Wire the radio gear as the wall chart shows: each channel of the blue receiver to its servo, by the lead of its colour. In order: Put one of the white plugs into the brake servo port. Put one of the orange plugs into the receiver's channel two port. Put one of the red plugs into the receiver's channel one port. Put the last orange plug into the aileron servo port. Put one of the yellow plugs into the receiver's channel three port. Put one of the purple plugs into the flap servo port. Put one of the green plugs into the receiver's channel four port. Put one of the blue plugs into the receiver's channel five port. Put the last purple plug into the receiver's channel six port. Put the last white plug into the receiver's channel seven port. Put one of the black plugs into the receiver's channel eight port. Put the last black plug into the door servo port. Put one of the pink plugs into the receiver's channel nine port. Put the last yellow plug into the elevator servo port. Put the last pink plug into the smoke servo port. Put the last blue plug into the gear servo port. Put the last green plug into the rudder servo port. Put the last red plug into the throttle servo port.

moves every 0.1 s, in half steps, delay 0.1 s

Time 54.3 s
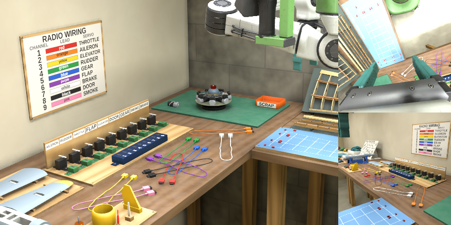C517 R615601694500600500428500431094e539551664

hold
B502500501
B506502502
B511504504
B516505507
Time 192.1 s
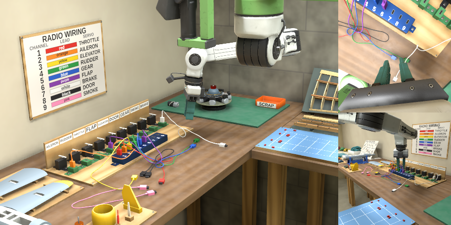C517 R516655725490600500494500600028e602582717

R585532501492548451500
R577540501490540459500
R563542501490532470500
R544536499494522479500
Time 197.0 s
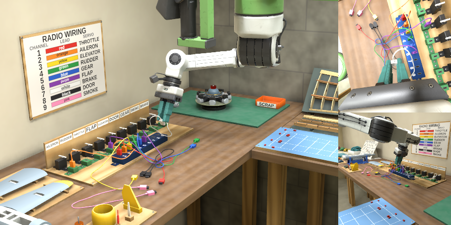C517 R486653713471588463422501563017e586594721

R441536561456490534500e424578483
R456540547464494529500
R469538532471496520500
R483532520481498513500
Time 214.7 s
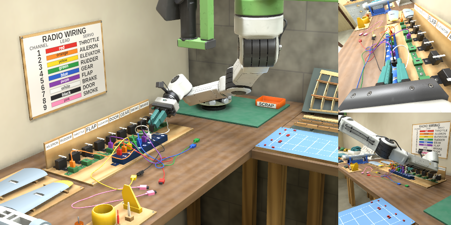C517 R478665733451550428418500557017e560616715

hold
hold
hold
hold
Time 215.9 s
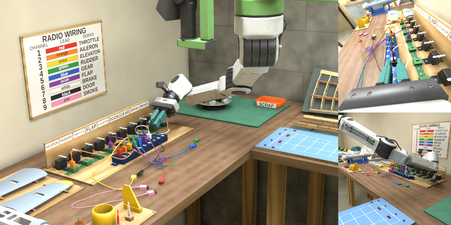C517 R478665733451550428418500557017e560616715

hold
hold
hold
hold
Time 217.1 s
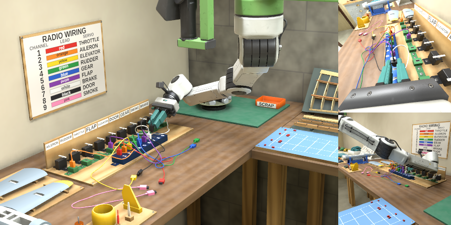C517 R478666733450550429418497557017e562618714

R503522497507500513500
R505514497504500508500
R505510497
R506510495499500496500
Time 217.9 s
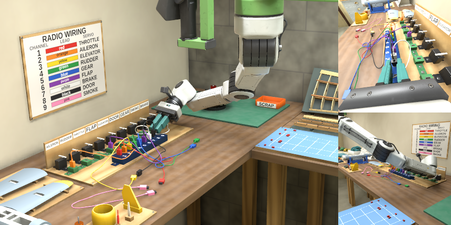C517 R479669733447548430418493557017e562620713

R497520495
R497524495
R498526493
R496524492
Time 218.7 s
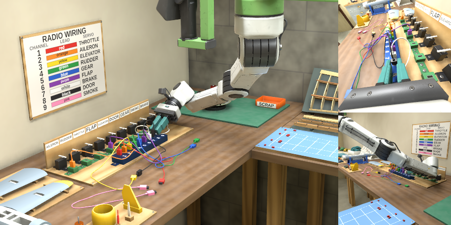C517 R479671733449547428418499557017e557619713

R498508493
R498498493
R497486495
R496476499
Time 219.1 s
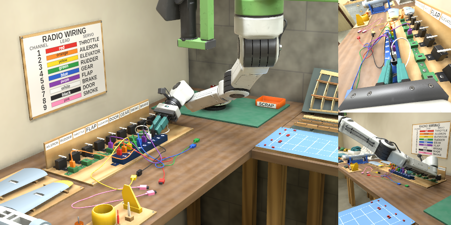C517 R479671733450549428418500557017e558619713

R497474503
R495480503
R495486503
R497492501
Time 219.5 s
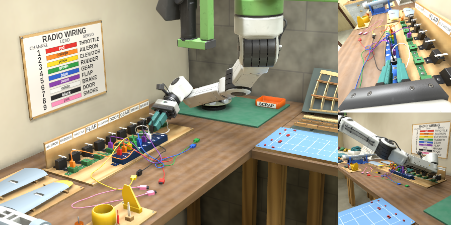C517 R478666733451549428418500557017e559617714

hold
hold
hold
hold
R503504499507500498500
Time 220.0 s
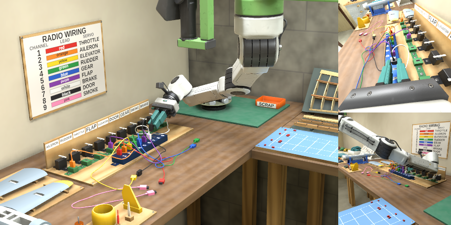C517 R478665733451549428418500557017e559617715

R504506499515500498500
R504508499517502499500
R504514499515502500500
R505520497514500502500
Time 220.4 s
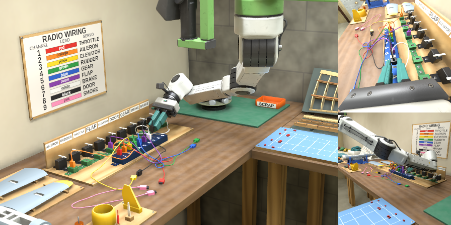C517 R479667733451557434418495557017e564617715

R505520497513500504500
R504514499510500503500
R505508497504500501500
R503504497499500497500
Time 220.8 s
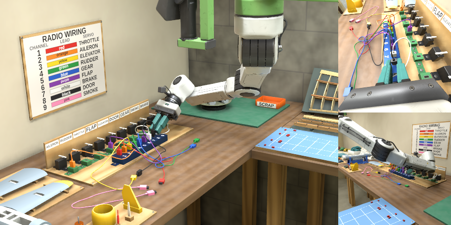C517 R479670733450561438418489556017e568618714

R503504499496500492500
R499504502491500487500
R497506503490500484500
R497506503495500490500
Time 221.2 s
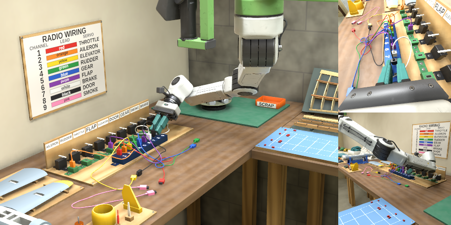C517 R479671733453560435418497557017e566617714

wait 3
R499506502
R499508502
R500510500
R500512500
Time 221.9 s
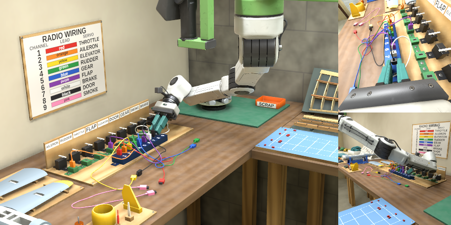C517 R479671733455560434417500556017e563616715

R500512500
R500514500
hold
R500516500
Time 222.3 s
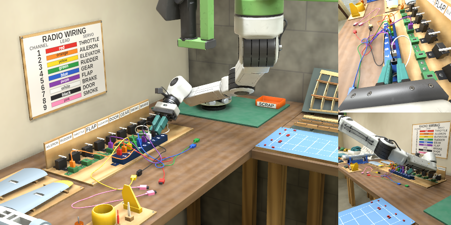C517 R479672733454560434417500556017e562617715

hold
hold
R500502500
R500498500
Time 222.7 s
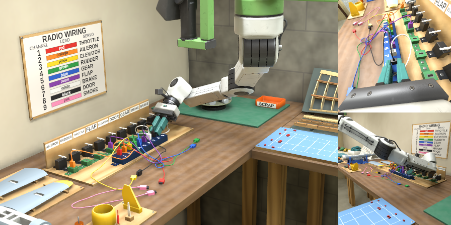C517 R479673733455560434418500557017e562617714

R500496500
hold
hold
R500496500500500500511
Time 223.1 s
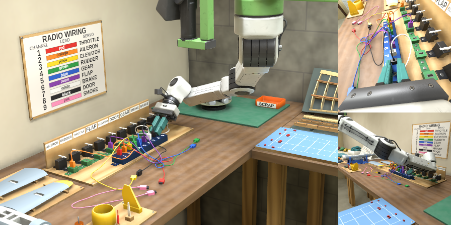C517 R479673733455561435418500557017e563617715

hold
hold
hold
hold
hold
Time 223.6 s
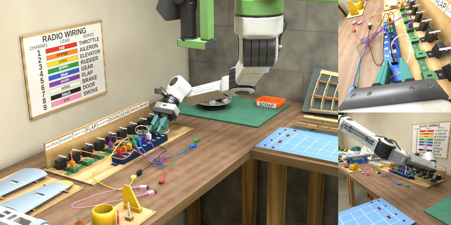C517 R479672733455561435418500557028e563616715

R500500500
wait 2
R508490509
R515476519
R521458527500504500500
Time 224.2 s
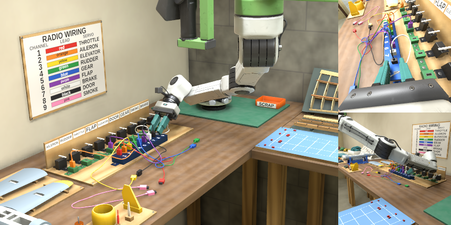C517 R480671734455561435418500557028e563616715

R525444527503510499500
R523438513506522494500
R516440495510534488500
R505456470513544485500
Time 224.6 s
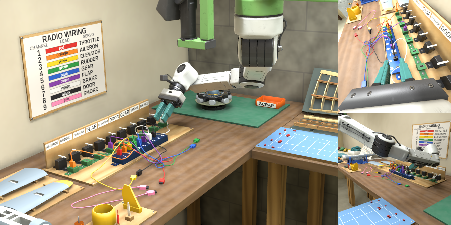C517 R485659738450565443425500566028e573612717

R493472454514550483500
R487484446512554483500e574472490
R489492448510554482500e556448503
R490496451508554481500
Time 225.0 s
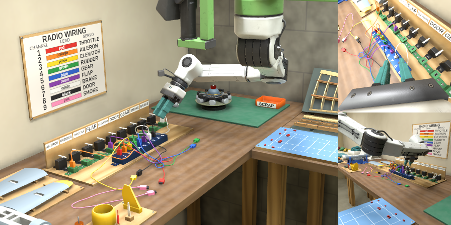C517 R483653729443577471455500590028e592608714

R489500455506552481500
R490500457504550480500
R492500460502548480500e463428532
R492502460498550479500
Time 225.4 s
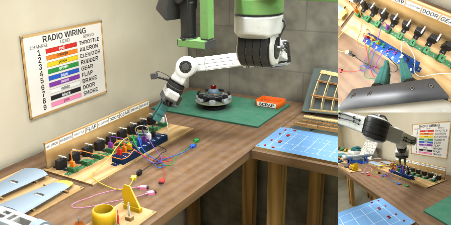C517 R481654719448586496492500600028e594593718

R490500457496554478500
R489500455495560475500
R488502450492566472500
R487502448487570473500
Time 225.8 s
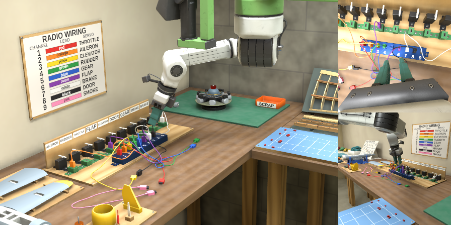C517 R479654708469594513539500592028e574584725

R487502446483572474500
R487502446480572477500
R487504446477572478500
R488504444476572482500
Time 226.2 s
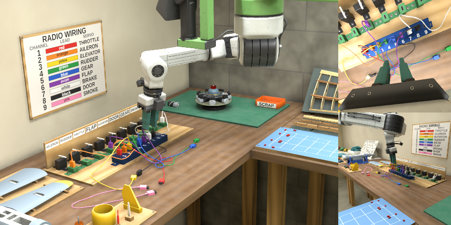C517 R476654698490599511577501564028e559586725

R489504442473570485500
R487508441471570491500
R487512441471570493500
R485518439471570497500
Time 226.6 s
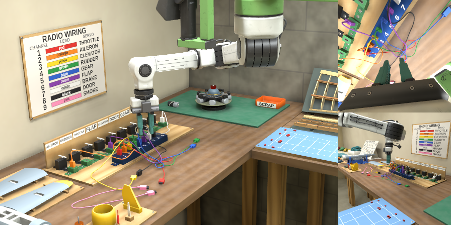C517 R473656686501600492599500515028e549594723

R485526439472568502500
R487534441474562504500e527576473
R487538446479552506500
R490534457486538506500
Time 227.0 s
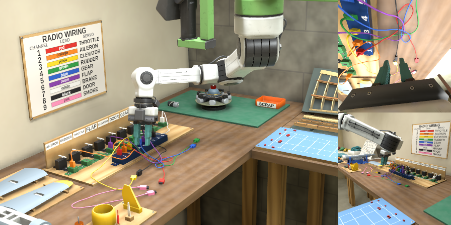C517 R470662673491596474594499467028e552608718

R492524470490524505500
R497516482495512503500
hold
hold
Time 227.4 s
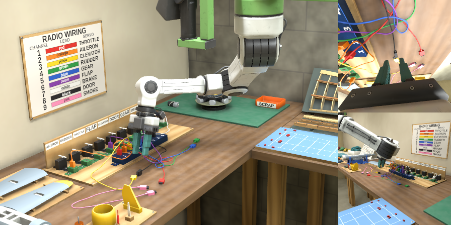C517 R469667667484594470588500453028e555617714

hold
hold
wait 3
R497508495492500504500
R495518490485500508500
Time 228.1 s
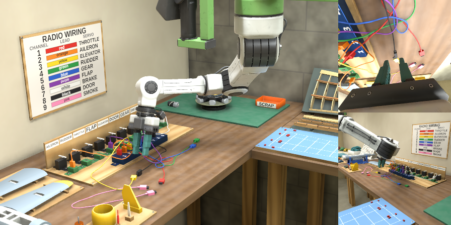C517 R469667667484594469588500453028e555617714

R491530482477502514500
R490540478472502516500
R491542481477500514500
R493534487485500508500
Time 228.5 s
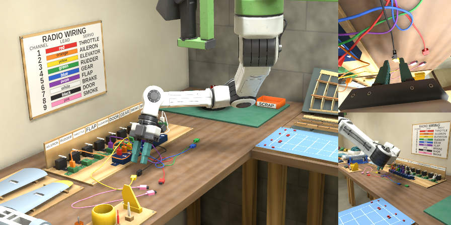C517 R467675663475585454588500452028e562627708

R496524492492500504500
R497516497
R496508501
R492502506
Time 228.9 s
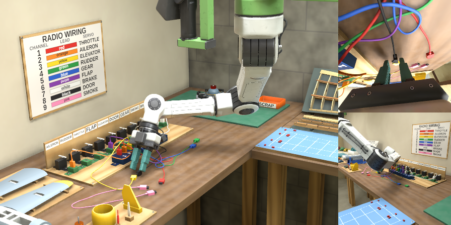C517 R466680662473582449588500452028e564632704

R487498507
R485498508
R487498509
R492498506
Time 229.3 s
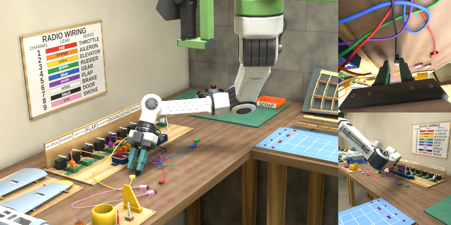C517 R463680663473582450588500452028e562631704

R499496504503500499500
R505490506505500497500
R510486509508500496500
R515486511508500496500
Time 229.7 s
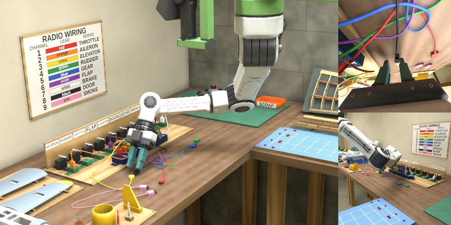C517 R463678664474584452588500452028e560630705

R515490511508500496500
R512492508505500497500
R507496504503500497500
hold
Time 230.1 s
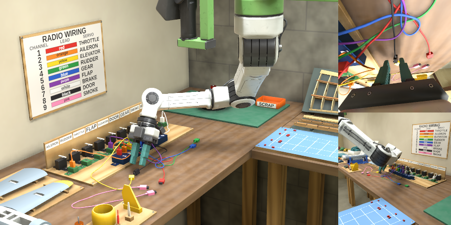C517 R466676667476586456588500452028e561627708

R501500498500500500500
hold
hold
hold
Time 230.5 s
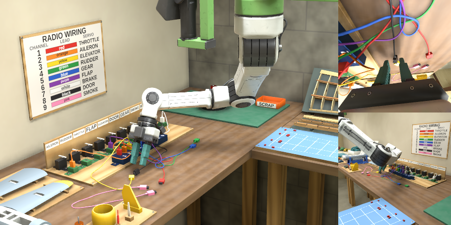C517 R466676667476587456588500452028e561627708

hold
hold
hold
hold
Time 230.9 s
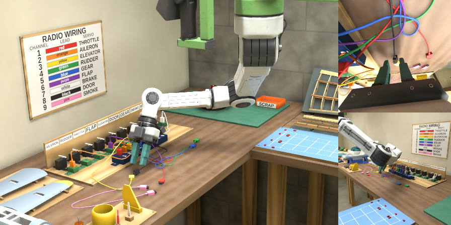C517 R466676667476587456588500452028e561627708

hold
hold
hold
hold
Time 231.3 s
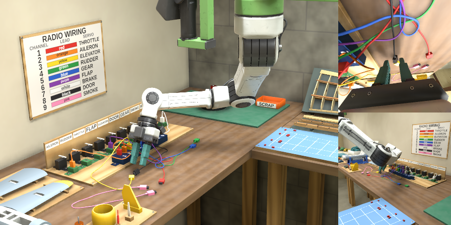C517 R466676667476587456588500452028e561627708

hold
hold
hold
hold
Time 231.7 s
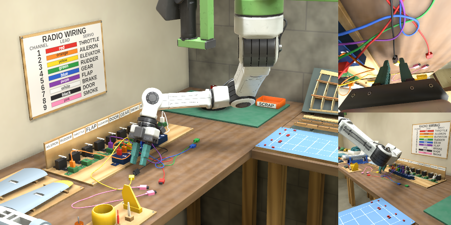C517 R466676667476587456588500452028e561627708

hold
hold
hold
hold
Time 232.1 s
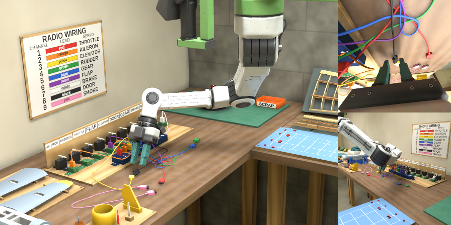C517 R466676667476587456588500452028e561627708

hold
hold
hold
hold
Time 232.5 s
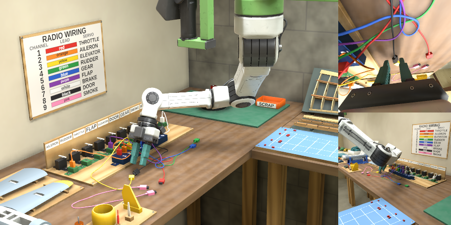C517 R466676667476587456588500452028e561627708

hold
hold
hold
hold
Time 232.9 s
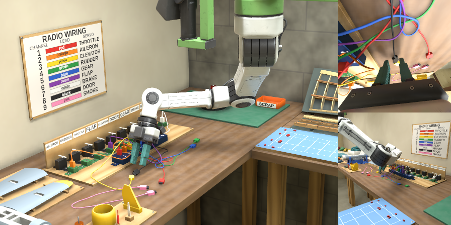C517 R466676667476587456588500452028e561627708

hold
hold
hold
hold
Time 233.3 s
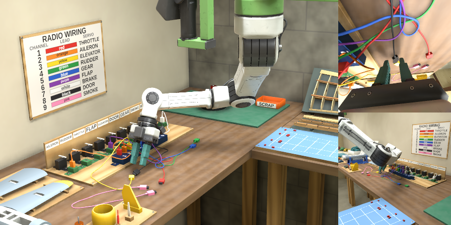C517 R466676667476587456588500452028e561627708

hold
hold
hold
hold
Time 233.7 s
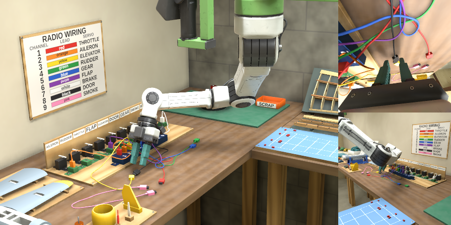C517 R466676667476587456588500452028e561627708

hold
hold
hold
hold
